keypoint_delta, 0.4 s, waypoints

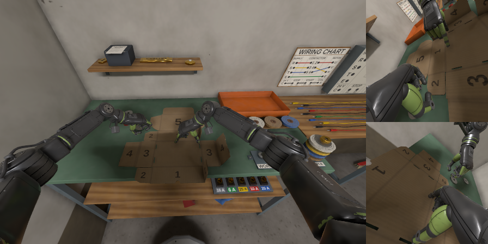R 19 566 446, 3 100 -1, -100 3 1, 70, tips 16 -12 123, 15 103 125, 6 44 75, -10 40 66, -21 39 60. L -207 556 500, 12 99 7, -88 14 -45, 10, tips 17 -30 106, 18 -65 107, 6 -44 74, -10 -41 66, -22 -39 60. Base. Camera 594, 0 69 72, 100 0 0

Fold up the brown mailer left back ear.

R501524499504501500495501501t500500500i500503499m500500500r500500500l501500500 L493538509497501498505499503t500500500i500500500m500500500r500500500l500500500 B500500500
